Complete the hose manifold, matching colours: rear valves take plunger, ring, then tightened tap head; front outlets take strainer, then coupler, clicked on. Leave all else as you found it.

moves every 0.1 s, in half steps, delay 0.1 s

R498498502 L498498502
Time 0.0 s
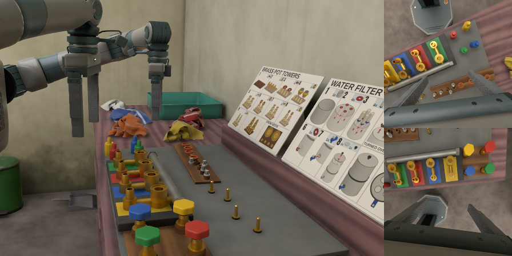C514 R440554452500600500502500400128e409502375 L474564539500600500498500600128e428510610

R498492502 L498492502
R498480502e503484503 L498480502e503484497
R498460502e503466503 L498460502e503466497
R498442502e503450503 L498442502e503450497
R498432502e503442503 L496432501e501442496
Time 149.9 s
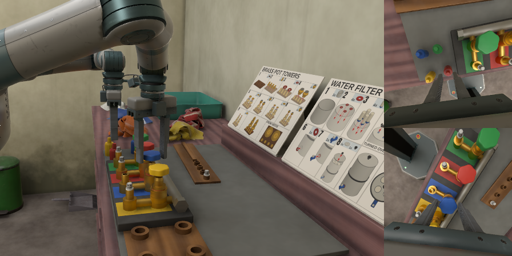C514 R476583481500600500567501575064e475490400 L435589551500600500524500403032e400523628

R498498500500350500500e510528494
R498498500500350500500
R498496500500348500500
R498498500500348500500
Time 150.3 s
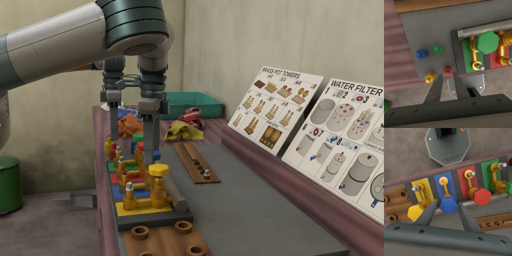C514 R476583481500600499491501600064e476494399 L435589551500600500524500403032e400523628

R498498500502348500500e506526493
R498498498502348500500
R498498500502348500500
R498498500500348500500
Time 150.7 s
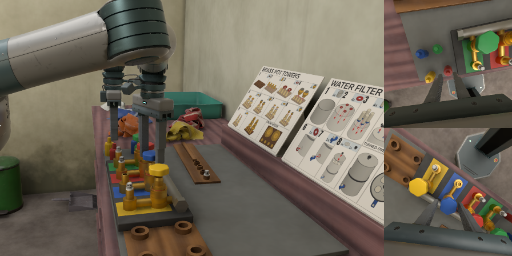C514 R476583481500600500420500560064e477498397 L435589551500600500524500403032e400523628

R498498500500350500500e507524497
R498498500500350500500
R498498500500348500500
R498498500500348500500e506522501
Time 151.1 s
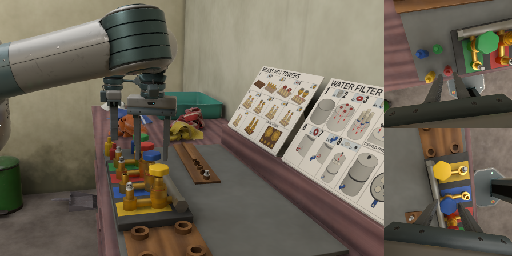C514 R476583481500600500402500481064e478502397 L435589551500600500524500403032e400523628

R498498500500348500500
R498498500500348500500
R498498500500348500500e504520499
R498498498500348500500
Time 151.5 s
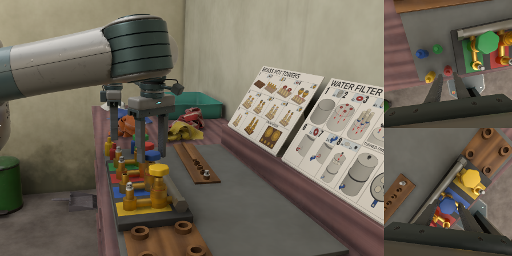C514 R476582481500600500448500414064e479505397 L435589551500600500524500403032e400523628

R498498498500350500500
R498498500500358500500e504516501
R498498500500396500500
hold
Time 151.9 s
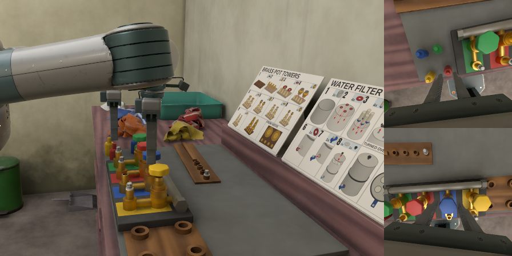C514 R476582481500600500522500402064e479508396 L435589551500600500524500403032e400523628

hold
R498498500500492500500
hold
R498498498500500500460
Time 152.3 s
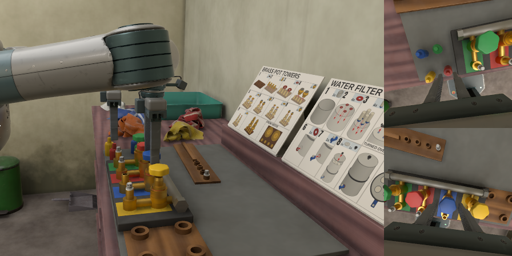C514 R476582481500600500533500405064e479508396 L435589551500600500524500403032e400523628

R498500498500500500460
R498500498500500500460
R498500498500500500490
R498500498500508500490
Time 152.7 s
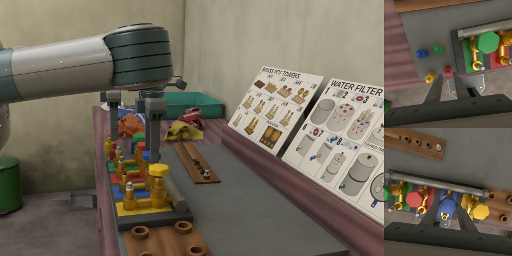C514 R476582481500600500533500405050e479508396 L435589551500600500524500403032e400523628

R498500498500546500490
R498500498500590500500
R498500498500624500500e498486502
R498500498500640500500
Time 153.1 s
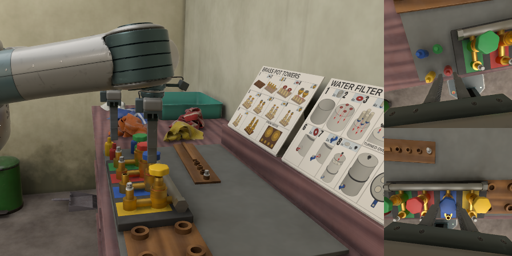C514 R476582481500600500495500400050e479507396 L435589551500600500524500403032e400523628

R498500498500648500500
R498500498500650500500e497482505
R498500498500652500500
R498500498500652502500
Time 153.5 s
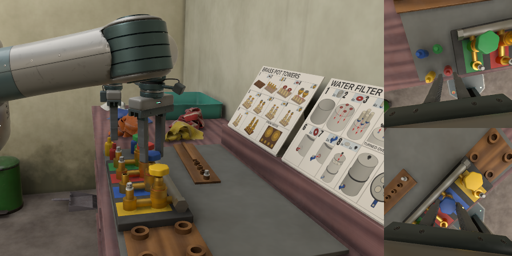C514 R476582481501600500424501435050e478504397 L435589551500600500524500403032e400523628

R498500498500652502500e497480505
R498500498500652502500
R498500498500652502500
R498500498502652502500e496480509
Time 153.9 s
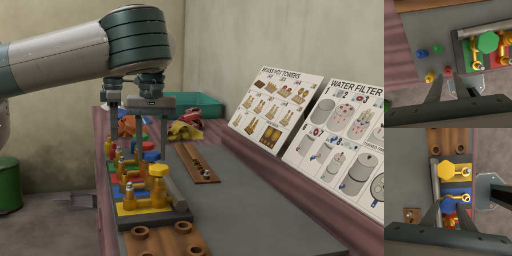C514 R476582481501600500401501512050e477500397 L435589551500600500524500403032e400523628

R498500498502652502500
R498498498502652502500
R498498498502652502500e495478505
R498498498503652503500
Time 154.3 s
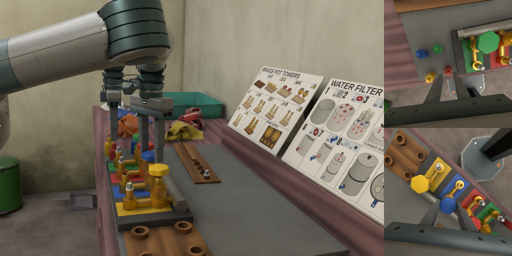C514 R476582481502600499442502582050e477496399 L435589551500600500524500403032e400523628

R498498498503652503500
R498498498504652501500e493478503
R498498498504652501500
R500498498504652499500
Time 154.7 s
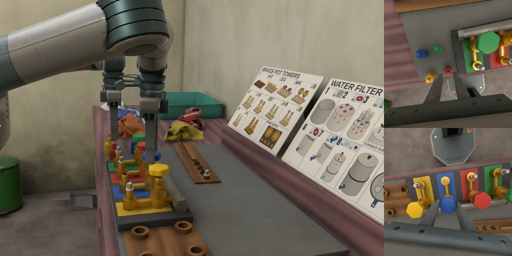C514 R476583481500600498522502598050e476492400 L435589551500600500524500403032e400523628

R500498498504652499500e491474504
R498498498502644498500
R498498498502604498500
R498498498502560498500
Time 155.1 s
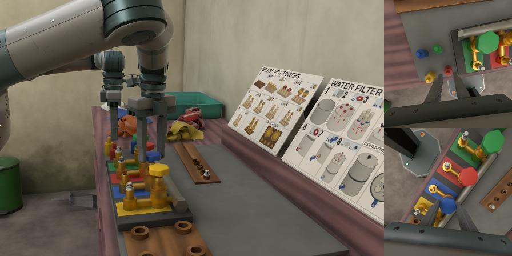C514 R476583481499600499584501555050e474488401 L435589551500600500524500403032e400523628

hold
hold
hold
hold
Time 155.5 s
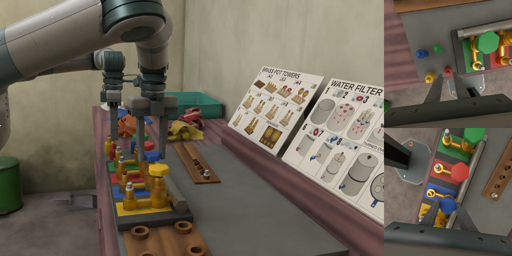C514 R476583481499600499589501545050e474487401 L435589551500600500524500403032e400523628

R498498498500454498514
R498498498500408498500
R498498498502370498500e508528492
R500498498502356500500
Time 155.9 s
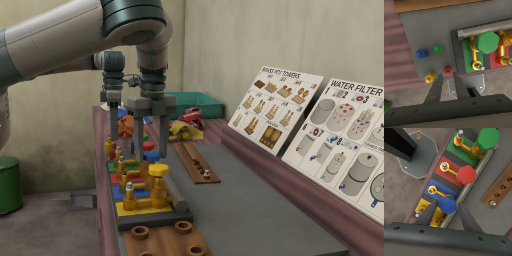C514 R476583481500600499566501575064e475490400 L435589551500600500524500403032e400523628

R500498500500352500500
R498500500500350500500e509530496
R498498500500348500500
R498500500500348500500
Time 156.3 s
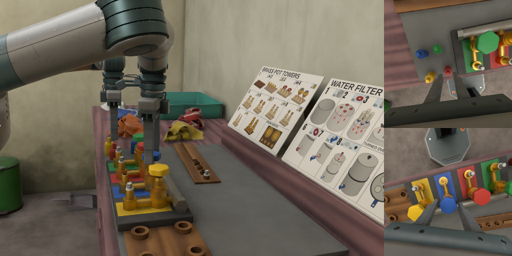C514 R476583481500600499491501600064e476494399 L435589551500600500524500403032e400523628

R498498500502348500500e508528493
R498498498502348500500
R498498500502348500500
R498498500500348500500e507524497
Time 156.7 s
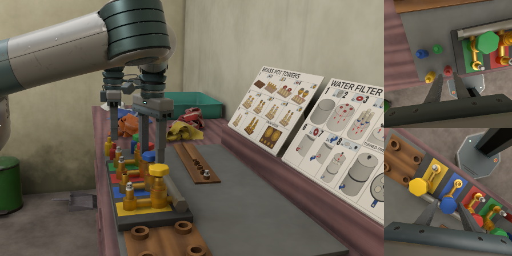C514 R476583481500600500420500560064e477498397 L435589551500600500524500403032e400523628

R498500500500350500500
R498498500500350498500
R498498500500348500500e505520495
R498498500500348500500
